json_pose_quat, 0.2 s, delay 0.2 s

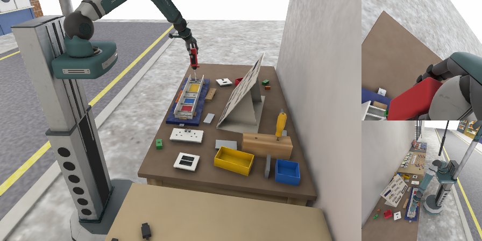R 504 533 198, 13 -8 -99, 48 88 -1, 35, tips 5 20 123, 24 67 125, 8 74 126. Base. Camera 551 -992 688, -8 84 -54, 100 7 -3
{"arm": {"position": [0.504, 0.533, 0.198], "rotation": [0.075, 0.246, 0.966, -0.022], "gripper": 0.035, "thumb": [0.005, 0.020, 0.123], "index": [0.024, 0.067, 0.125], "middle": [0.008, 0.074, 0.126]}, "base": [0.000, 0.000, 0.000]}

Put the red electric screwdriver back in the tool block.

{"arm": {"position": [0.509, 0.529, 0.214], "rotation": [0.065, 0.267, 0.961, -0.011], "gripper": 0.020, "thumb": [0.026, 0.062, 0.107], "index": [0.021, 0.047, 0.118], "middle": [0.005, 0.049, 0.116]}}
